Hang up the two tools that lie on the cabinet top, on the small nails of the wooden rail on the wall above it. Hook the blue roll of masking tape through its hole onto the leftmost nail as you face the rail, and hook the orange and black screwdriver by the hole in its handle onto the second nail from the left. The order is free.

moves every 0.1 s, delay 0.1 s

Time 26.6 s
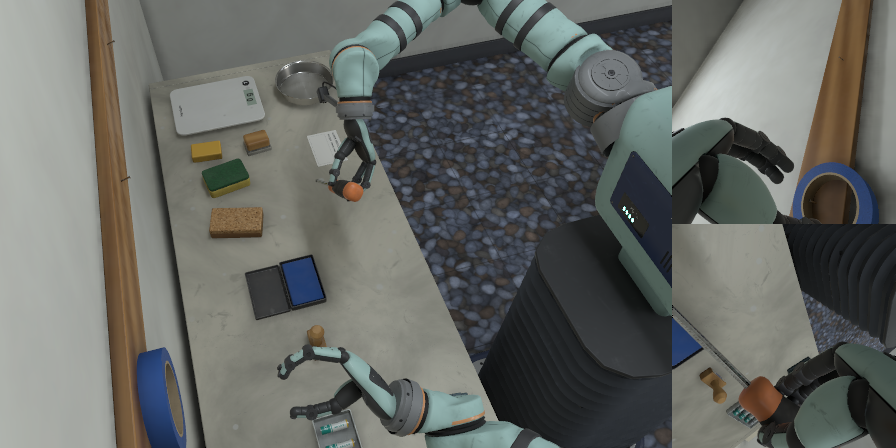C554 R498694413441538429574560470023t511528605i519562608m502565611e562648495 L486666311404506473522575437042t513488604i518433605m504433605e592653269

R483468473479517503500
R483469473480517502500
R482469472480517501500
R481469471480517501500
R480469471480517500500
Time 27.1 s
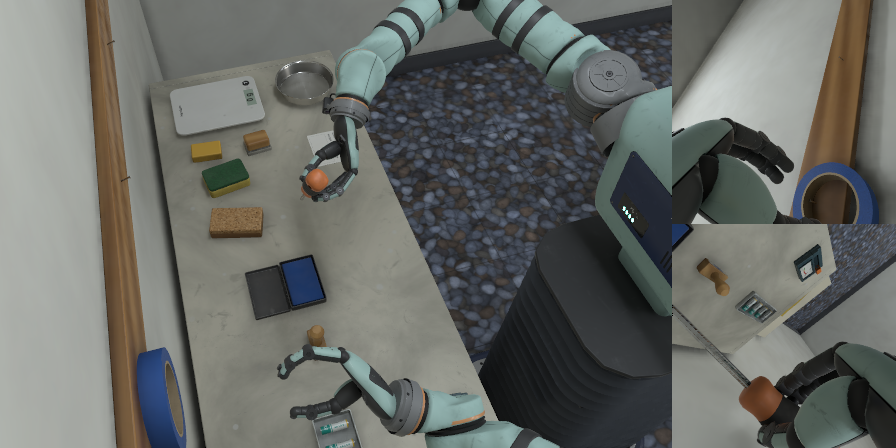C554 R487678400421514441558545433023t511528605i519562608m502565611e560649493 L486666311404506473522575437042t513488604i518433605m504433605e592653269

R479469471481517499500
R478470471481518498500
R476471470481518497500
R475473470483517496500
R475477474486514495500
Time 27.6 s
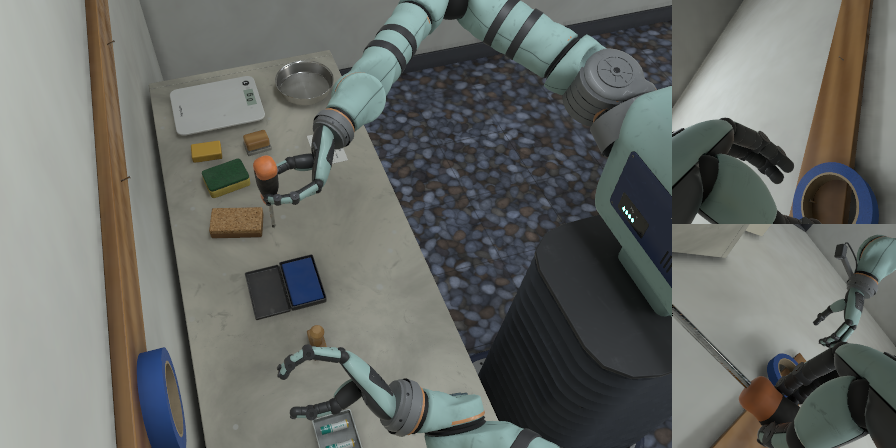C554 R471661384405501470530511405023t511528605i519562608m502565611e548644478 L486666311404506473522575437042t513488604i518433605m504433605e592653269

R476481478490512494500
R479487484494509494500
R485491490496506496500
R492495495498503498500
R498497499499501499500
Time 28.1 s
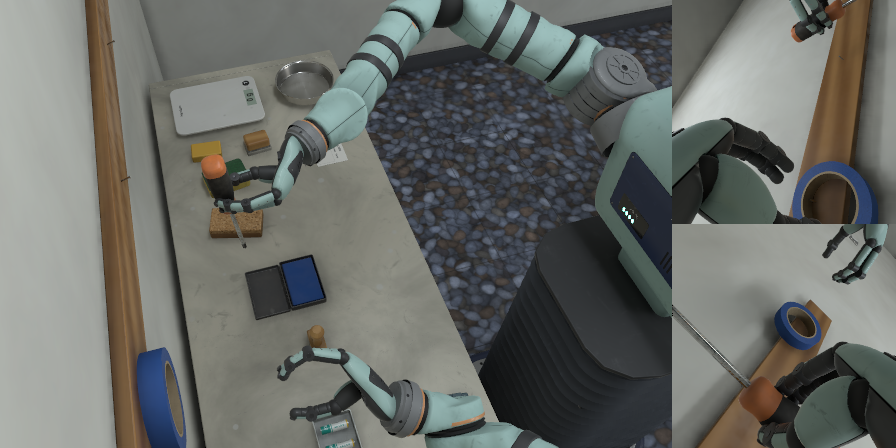C554 R461655377402507483517497401023t511528605i519562608m502565611e543639467 L486666311404506473522575438042t513488604i518433605m504433605e592653269

hold
R502499500
R500500500
R488502502500500501500
R475505505500500502500
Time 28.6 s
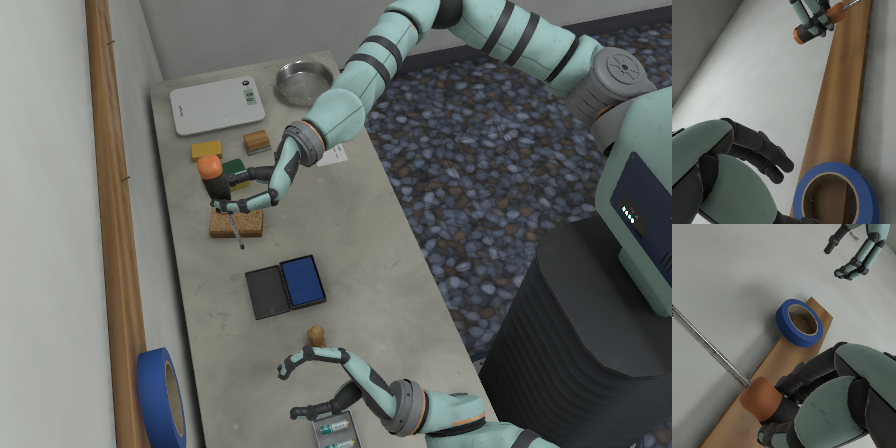C554 R459656377402507483516497401023t511528605i519562608m502565611e543639466 L486666311404506473522575437042t513488604i518433605m504433605e592653269

R467508506500500503500
R465509506500499503500
R468507504
R475504503500501502500
R485501500
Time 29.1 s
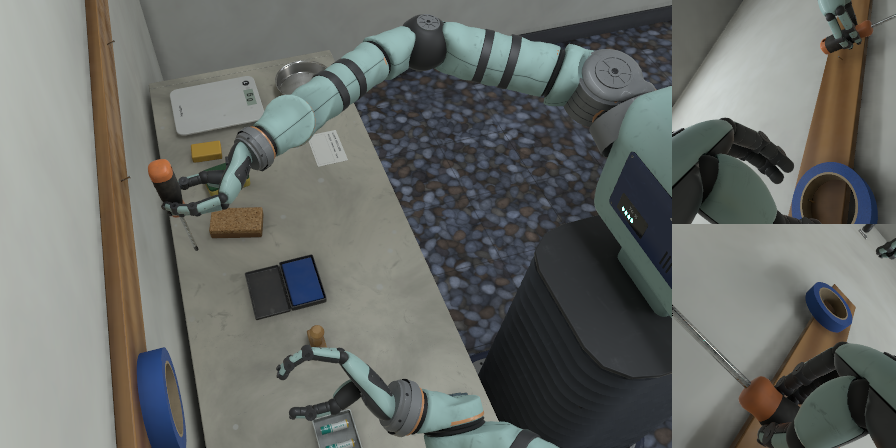C554 R441660380402504482517498402023t511528605i519562608m502565611e537655459 L486666311404506473522575437042t513488604i518433605m504433605e592653269

R491499499500500501500
R495498499
R497498499
R497498498
R496498498
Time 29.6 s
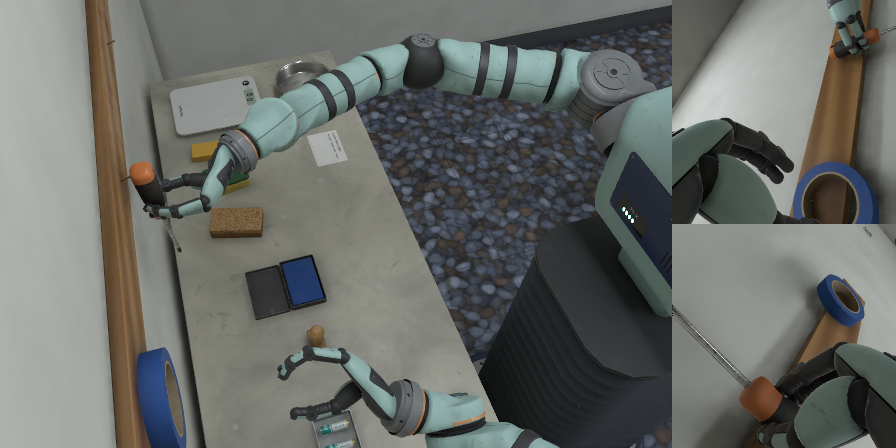C554 R435661379402503483517498402023t511528605i519562608m502565611e535660451 L486666311404506473522575437042t513488604i518433605m504433605e592653269

R497498498
R497499499
R497500499
R498500499
R500499499
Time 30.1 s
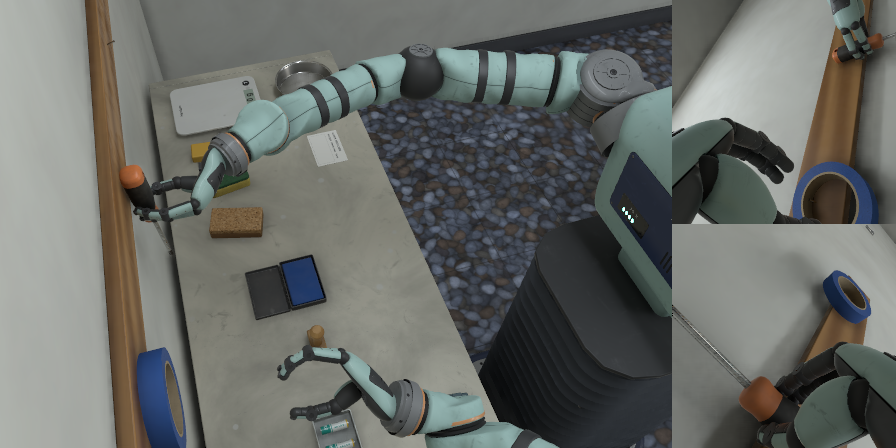C554 R432662378402503483517498402023t511528605i519562608m502565611e534662448 L486666311404506473522575437042t513488604i518433605m504433605e592653269

hold
hold
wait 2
R503498500
hold
hold
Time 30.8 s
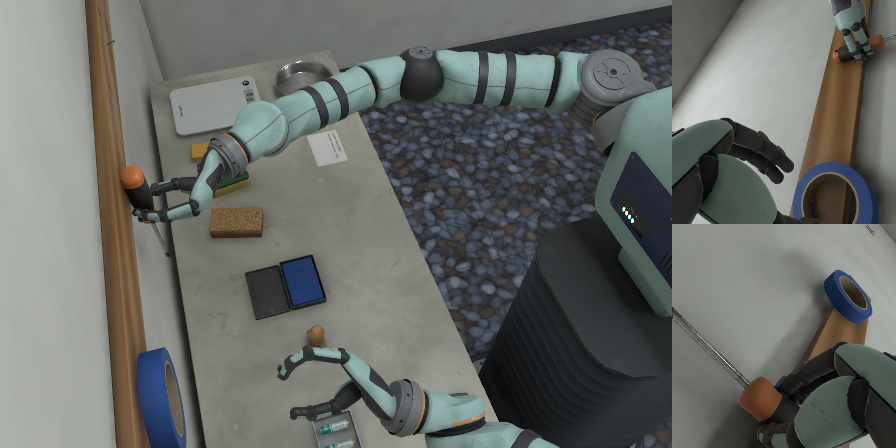C554 R432662378402503483517498401023t511528605i519562608m502565610e534662447 L486666311404506473522575437042t513488604i518433605m504433605e592653269

Rt499500499i500507500m500507500
Rt497486500i500513500m500512501
Rt496480500i499513499m500509499
Rt497480500i499507499m501506498
Rt497481498i500505499m501506498
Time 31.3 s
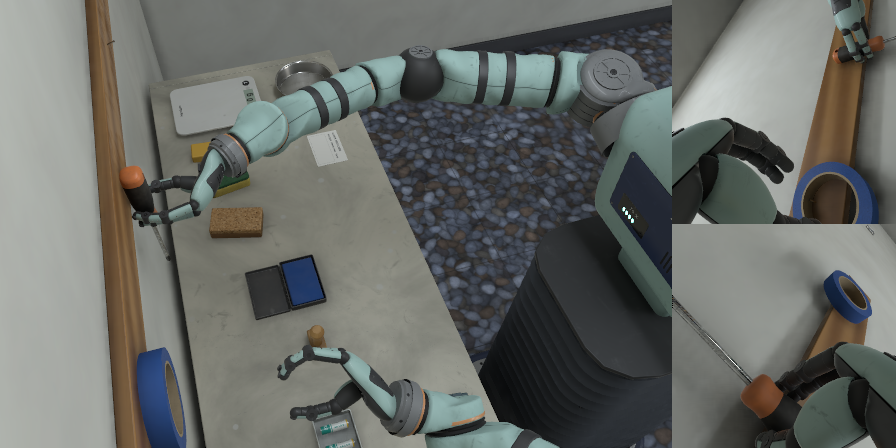C554 R432662378402503483517498402047t508515605i519574608m502574610e534662447 L486666311404506473522575437042t513488604i518433605m504433605e592653269

Rt498489499i500504499m501506498
Rt499495499i500505499m500503498
Ri500504499m500501498
Rt500501500
Ri500502499m500499498
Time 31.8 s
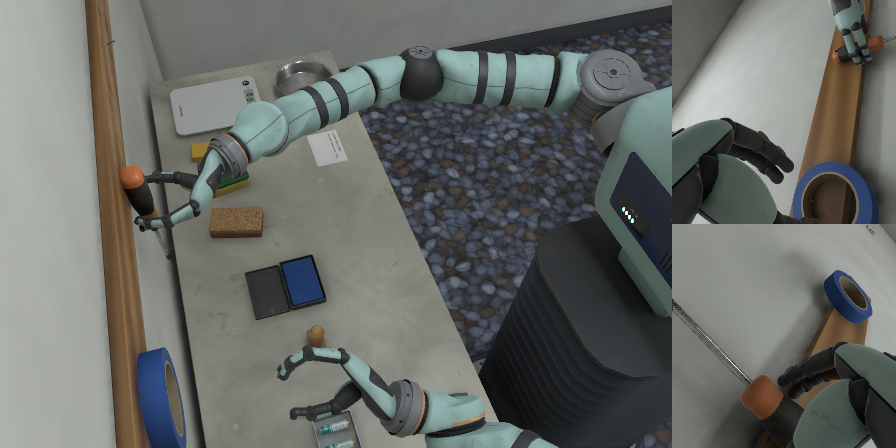C554 R432662378402503483517498402064t506502604i518579607m503579607e534662447 L486666311404506473522575437042t513488604i518433605m504433605e592653269

Rm500498498
Ri499500499
R503498501i499498500
R506497502i499497500
R510497503i500496500
R517497505
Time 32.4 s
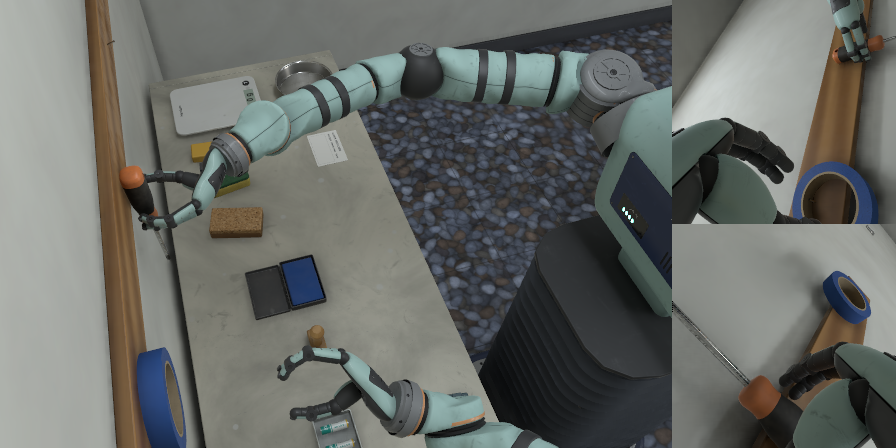C554 R434662379401503483517498401062t506503604i517578606m503577605e534661450 L486666311404506473522575437042t513488604i518433605m504433605e592653269

R524498507
R531498509
R537497510
R537498510
R533499510
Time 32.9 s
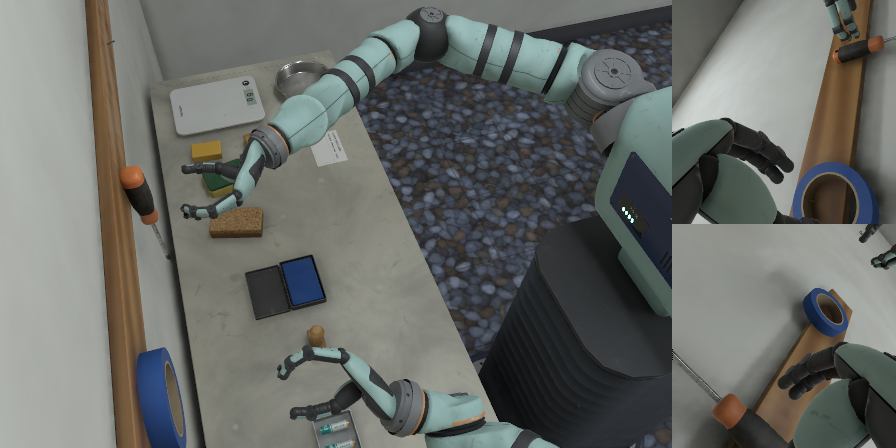C554 R451662384401502483517498401061t506503604i518576606m503577605e540653467 L486666311404506473522575437042t513488604i518433605m504433605e592653269

R526498508
R519498505
R511498502
hold
hold
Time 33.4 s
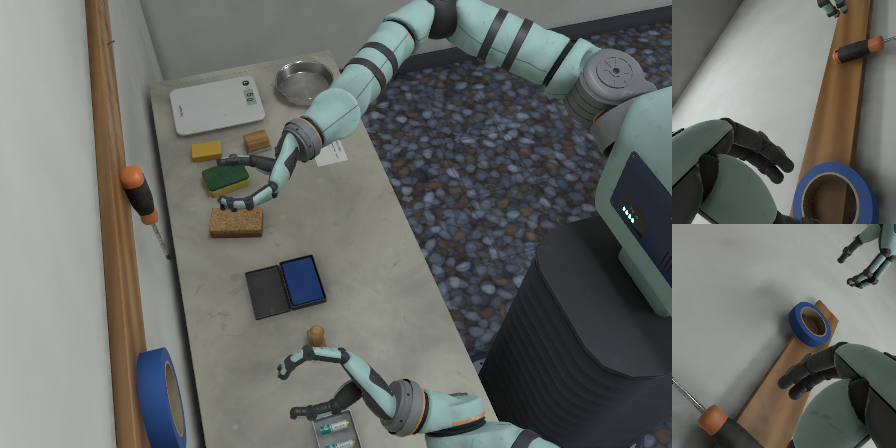C554 R459662386401503483517498401061t506503604i518576606m503577605e544650474 L486666311404506473522575437042t513488604i518433605m504433605e592653269

hold
hold
hold
hold
hold
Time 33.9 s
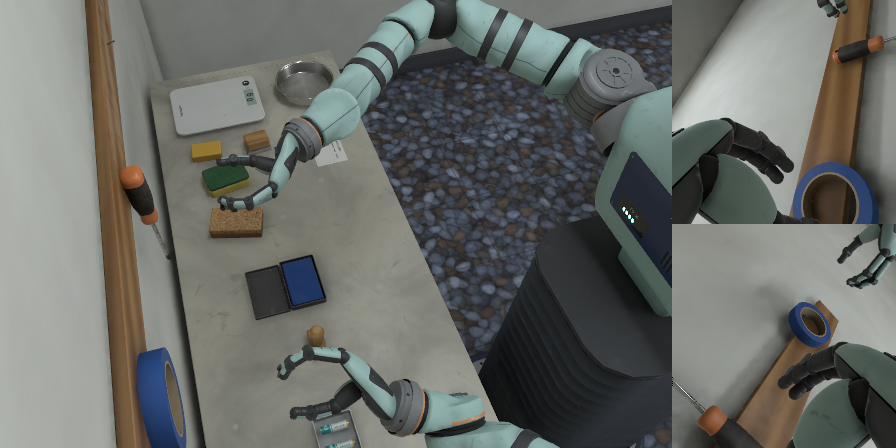C554 R459662386402503483517498401061t506503604i518576606m503577605e544650474 L486666311404506473522575437042t513488604i518433605m504433605e592653269

hold
hold
hold
hold
hold
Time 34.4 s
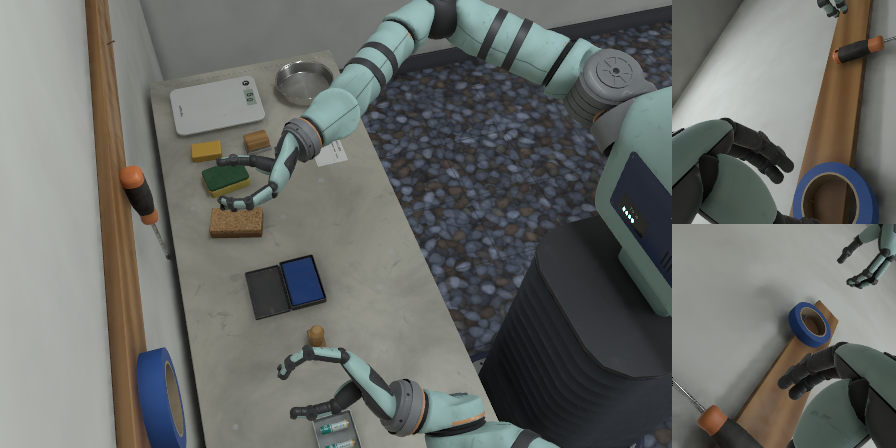C554 R459662386402503483517498401061t506503604i518576606m503577605e544650474 L486666311404506473522575437042t513488604i518433605m504433605e592653269

done
